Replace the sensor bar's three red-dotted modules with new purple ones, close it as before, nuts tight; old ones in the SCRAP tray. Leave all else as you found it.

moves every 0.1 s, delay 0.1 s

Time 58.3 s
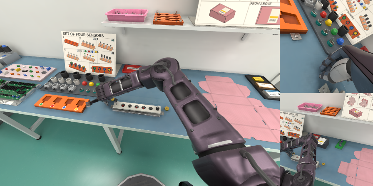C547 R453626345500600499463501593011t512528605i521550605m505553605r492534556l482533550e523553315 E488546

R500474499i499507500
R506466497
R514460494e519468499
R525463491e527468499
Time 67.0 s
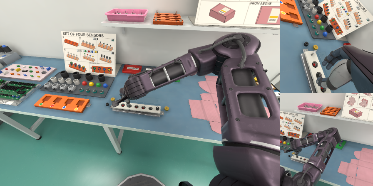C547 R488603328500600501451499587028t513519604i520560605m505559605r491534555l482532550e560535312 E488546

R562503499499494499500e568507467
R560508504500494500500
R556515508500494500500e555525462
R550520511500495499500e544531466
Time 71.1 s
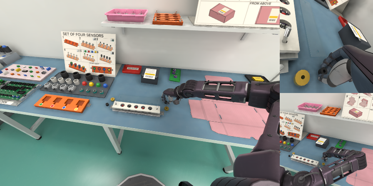C547 R541628350500600500440500580011t513527604i520551605m505550605r492536548l482535543e600554290 E488546

Rt500506498l500499501
hold
R499500499t500503499i500498499m500499499
Rt500500501i499500500m500499500r500500499l500501499
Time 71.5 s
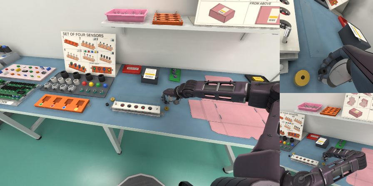C547 R541627350500600500440500580012t513527604i520551605m505550605r492536549l482534544e600554290 E488546

R499501499t500498500i500502500m500502500l500501499
Rt500496500i500505500m500504500
Rt500490500i500511500m500512500r500500502l500500501
Rt500477499i500520500m500521500r500500502l501498503
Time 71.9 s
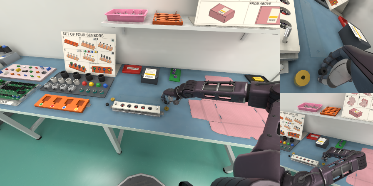C547 R541628350500600500440500580017t513524604i520554605m505553605r492536548l481535543e600555291 E488546

R500496499t500475498r500499505l501499503
R500490499t500477498i500510500r500499503l501498503
R495479498501502500500t500494500r500500503l501498503
R489468496501505500500t500504501r500500502l500499502
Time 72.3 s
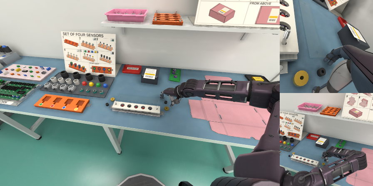C547 R541625350500600500440500580062t513498603i520573605m505573605r492535552l482533547e600554290 E488546

R477463493500511500500t500507501m501500500
R464465489499518500500r500500502l500500501
R452473486499523500500t500503500l500500501e475487526
R447482485500526500500r500499501e463487535
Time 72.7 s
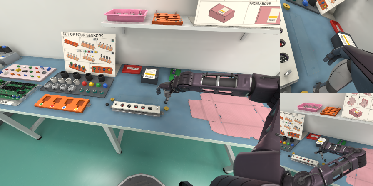C547 R531612346500600500455500590056t513505604i520573605m506573605r492535554l482532549e599550291 E488546

R444490484500528500500
R443498483500529500500e439491542
R446506483500527500500e427486538
R452514485500524500500e425481529
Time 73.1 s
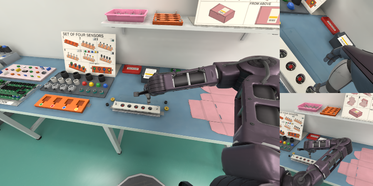C547 R509609340500600500492500600055t513506604i520573605m506573605r492534555l482532549e579546307 E488546

R465521488500518500500e437485518
R480525493500511500500e457495510
R492524497e475501505
R498520498e487503503
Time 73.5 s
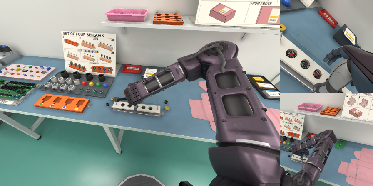C547 R497617336501600500514500599055t513506604i520573605m506573605r492534555l482532549e555541315 E488546

R499513499e494504502
R499506499e499503501
Re499500500
hold
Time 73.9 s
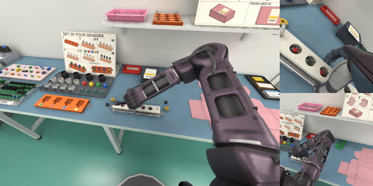C547 R497622336500600500514500599055t513506604i520573605m506573605r492534555l482532549e551542316 E488546

hold
Rt500506500i500495500m500495500
hold
Ri500495500m500495500
